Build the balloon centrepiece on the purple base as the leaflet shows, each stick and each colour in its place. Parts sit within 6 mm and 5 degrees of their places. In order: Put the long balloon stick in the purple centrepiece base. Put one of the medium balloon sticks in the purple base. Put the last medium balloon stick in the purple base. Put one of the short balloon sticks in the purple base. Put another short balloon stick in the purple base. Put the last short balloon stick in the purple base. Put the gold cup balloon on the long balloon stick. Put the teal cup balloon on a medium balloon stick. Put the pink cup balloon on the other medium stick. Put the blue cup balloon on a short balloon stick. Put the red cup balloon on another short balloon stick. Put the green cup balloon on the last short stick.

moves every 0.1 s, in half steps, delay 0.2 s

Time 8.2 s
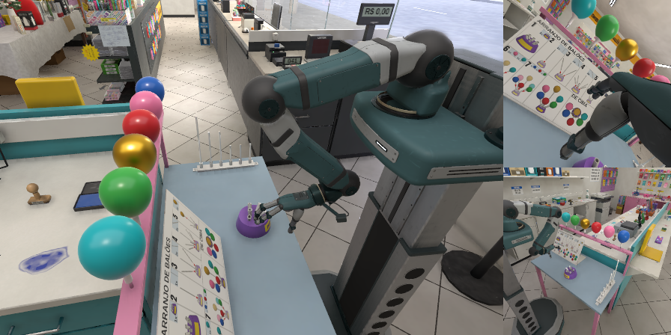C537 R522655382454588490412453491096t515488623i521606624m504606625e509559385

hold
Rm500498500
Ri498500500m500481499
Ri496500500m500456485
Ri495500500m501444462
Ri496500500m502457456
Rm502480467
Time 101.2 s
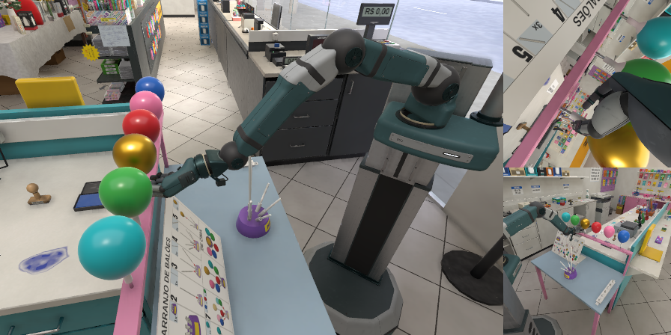C537 R435619386410526536463500407015t515526624i515567626m507544574e553542413

R497500501500500500500
hold
Rt500505500i500494500
hold
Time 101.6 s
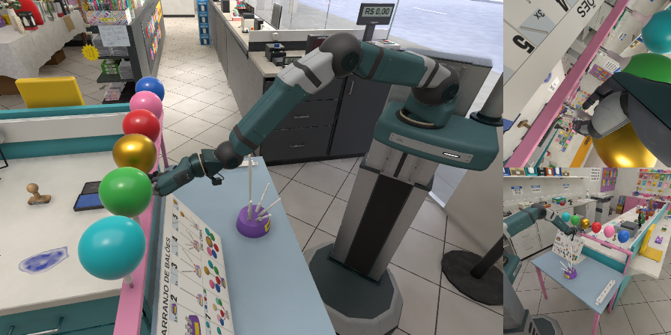C537 R433619387411526536463501407015t515526624i515567626m507544574e553543414

Ri500494500
Rt500504500i500494500
Rt500504500i500494500
Rt500504500i501494500
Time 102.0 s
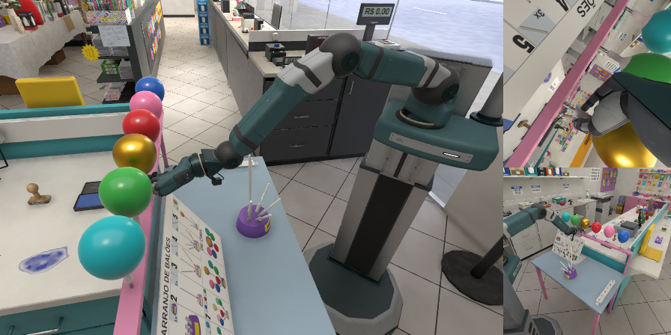C537 R433619387411526536463501407007t515530624i515561626m507544574e553543414

Rt500504500i500498499
Rt500502499i501495498
Rt500503499i501494498m500500498
Rm500500497
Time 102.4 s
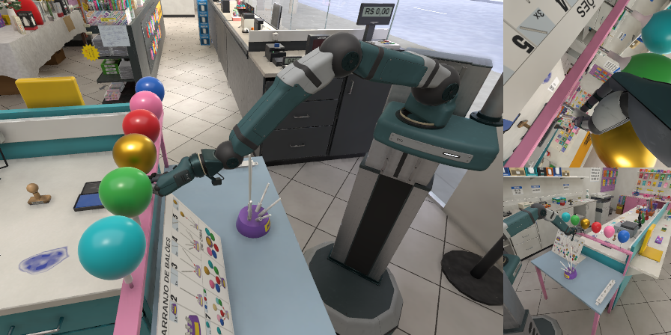C537 R433619387411526536463501407003t515533625i516558626m507544574e553543414

hold
Rm500500497
hold
R500496500
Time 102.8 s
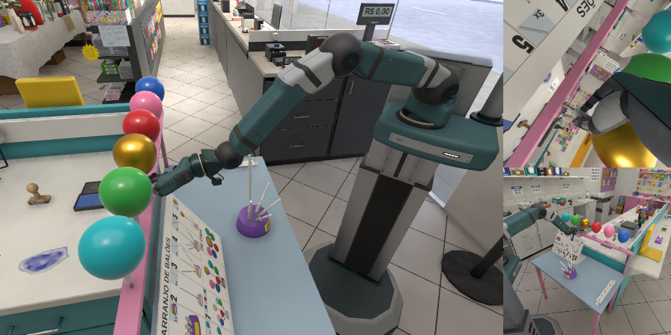C537 R433619387411526536463501407003t515533624i516558626m507544570e553543414

R502480501
R501462503
R506454506m500500499
R515454509502500501500
R537454520503500502500
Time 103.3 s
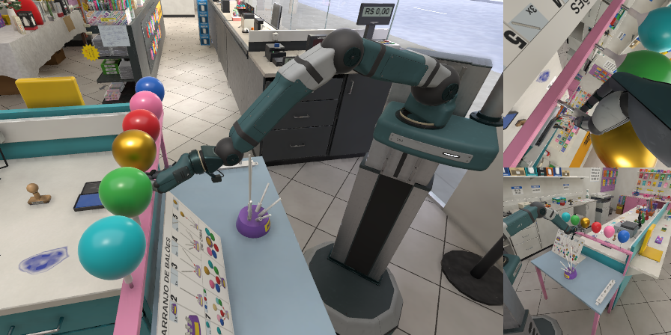C537 R433614387411526536462500407003t515533624i516557626m507544570e554538414

R559458531504500500500
R576464541503502499500
R584474551503504499500
R588484556500504500500
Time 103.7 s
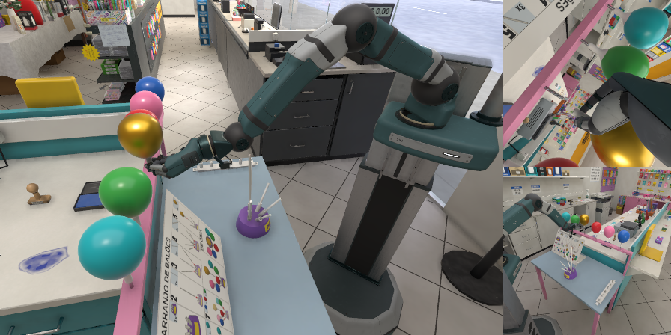C537 R441606391410525537462502407003t515532624i516557626m507544569e559527416

R590490557498506499500
R590492557499506497500
R591496558499506497500
R591500558498506499500
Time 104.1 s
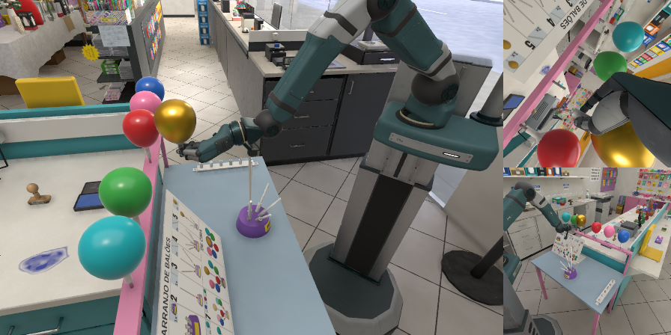C537 R463601403412525540459503409003t515532624i516557626m507544569e570509421

R591502555497508498500
R591508555497508498500t501504499m500500499
R590514557498508499500
R581522551498508499500
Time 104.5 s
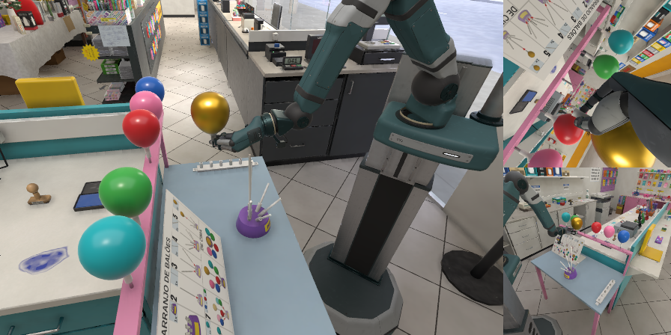C537 R483601414414527543455501411003t515532624i516557626m507544569e577502425

R574532545498508499500
R552542534498506499500
R531548521
R514548511
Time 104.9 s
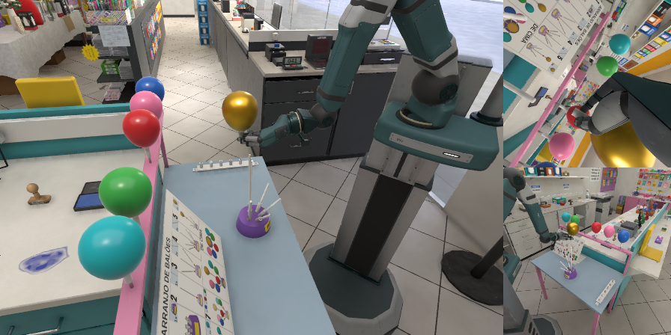C537 R501607423417529547451500413003t515532624i516557626m507544568e576502428

R506542506
R501524503
hold
R502500501500500500500
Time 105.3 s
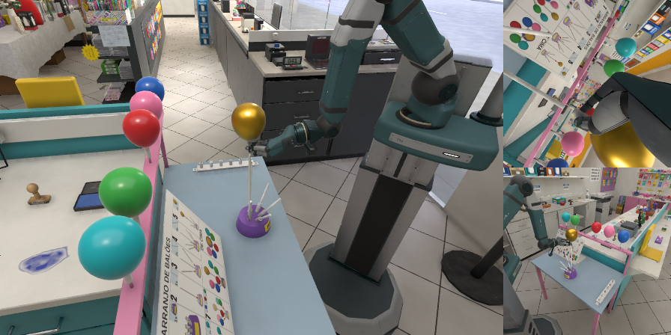C537 R503616425417529548450500413003t515532624i516557626m507544568e569509427

hold
hold
R499502502499500502500
R501506503500500504500
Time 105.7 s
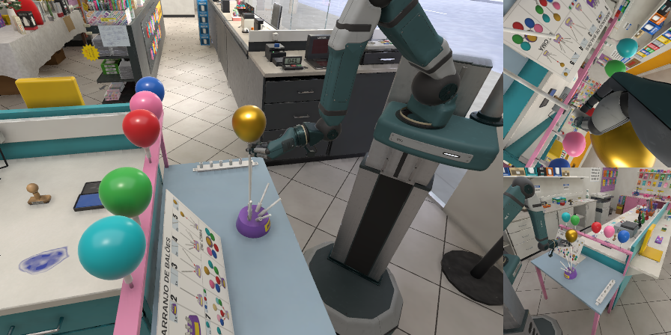C537 R504616425417529548450500413003t515532624i516557626m507544568e569509427

R501506503500500504500
R500506500
R500506500
R500508500
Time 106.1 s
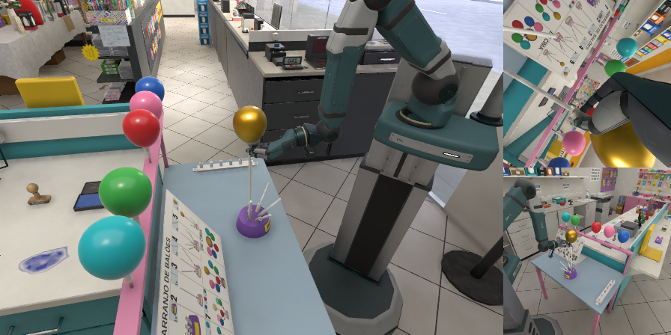C537 R504617426417527548450499414003t515532624i516557626m507544568e567511427

R500508500
R500508500
hold
hold
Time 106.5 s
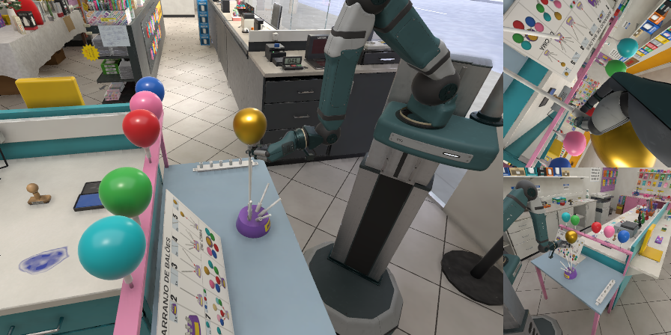C537 R504619426417527548450499414003t515532624i516557626m507544568e566512427

hold
R500500500
hold
R500506500
R500510500
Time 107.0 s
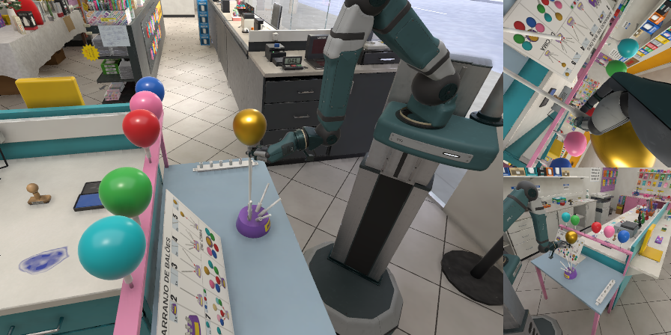C537 R504619426417527548450499414003t515532624i516557626m507544568e566513427

R498512499
R499514502
R499512502
R500510500
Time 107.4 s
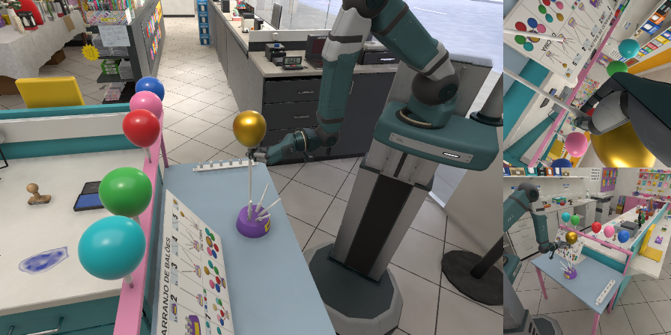C537 R503621426417527548450499414003t515532624i516557626m507544568e564515427

R500508500
R500506500
hold
Rt501503499i501497499
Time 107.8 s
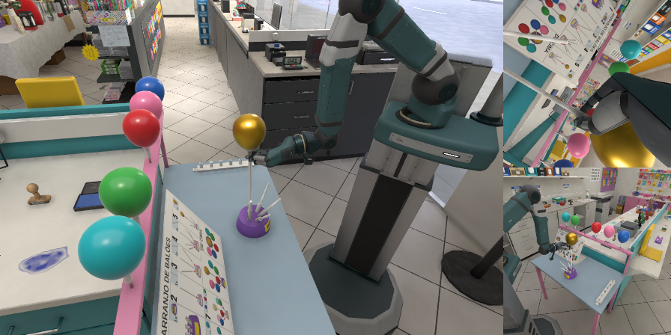C537 R503624426417527548450499414003t515532624i516557626m507544568e563517426

Rt500501500i500499500
Rt500499500i500501500
Rt500497500i499503500
Rt500495500i499505500
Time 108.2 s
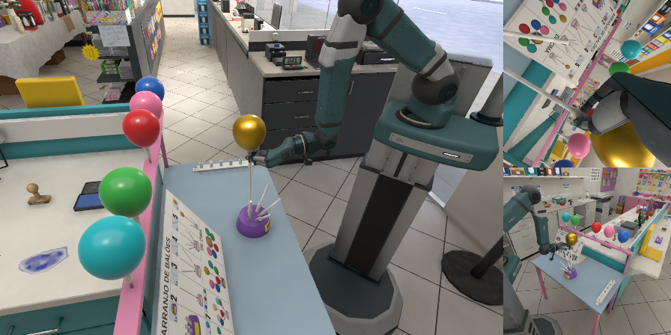C537 R503624426417527548450499414004t515532624i516557626m507544568e562517426

Rt500492500i499510500m500500502
Rt500496500i500508500
Rt500499500m500501503
Rt500502500m500500502
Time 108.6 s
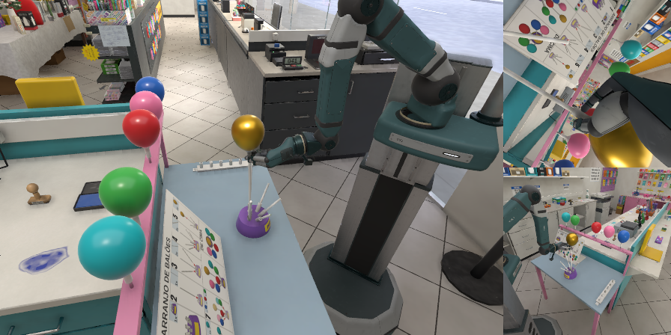C537 R503624426417527548450499414011t515527625i515562626m507544568e562517426

Rm499500502
Rm499500502
hold
Rm500500502
hold
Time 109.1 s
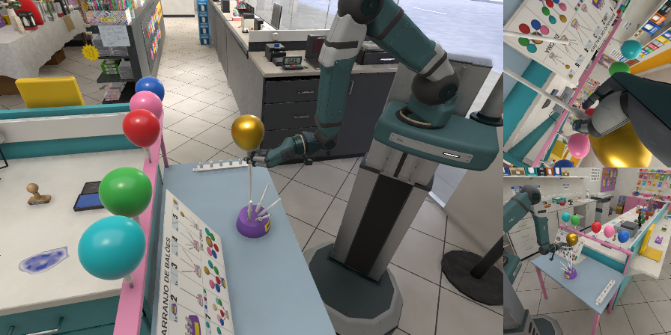C537 R503624426417527548450499414014t515527625i516568626m506544572e562517426

hold
R518500490500498500500t500498500i500501500m500499501
R534502479500494500500
R540502466500490500500
R535502451500488500500
R520500433499484497500
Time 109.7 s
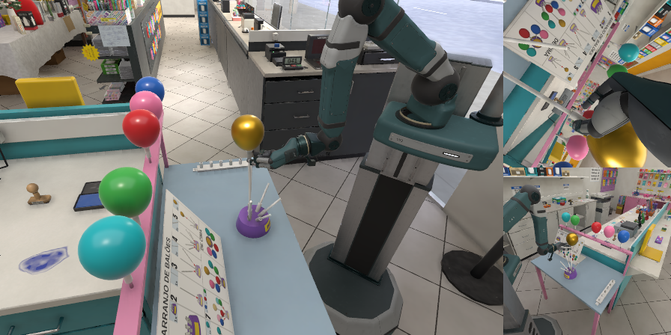C537 R507624424416527546451499413015t515526625i516568626m506544574e563517425

R502498415499480497500
R485496402499480497500
R473496397499480495500
R464494397499482495500
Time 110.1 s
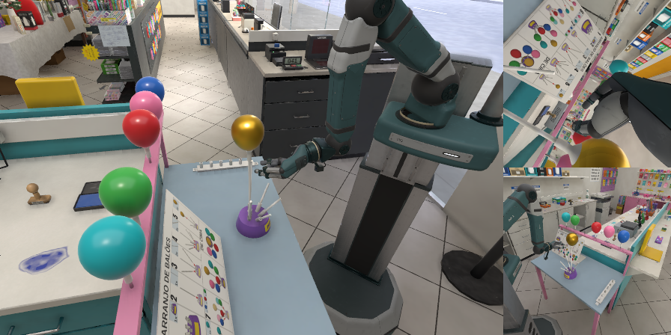C537 R511624409411528536462499407016t515525625i516568626m506543574e565517417

R460494396499484495500
R457494397499484495500
R456494396499486495500
R454494398499488495500
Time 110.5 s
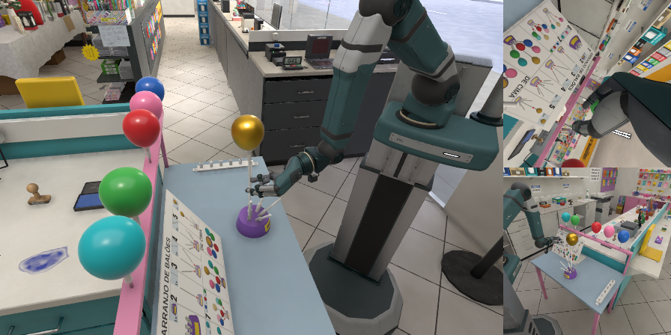C537 R503623387408532524475500403016t515525625i516568626m506543574e569515408

R453492399499488495500
R452494398499490495500
R451494400499490495500
R451494400500490496500
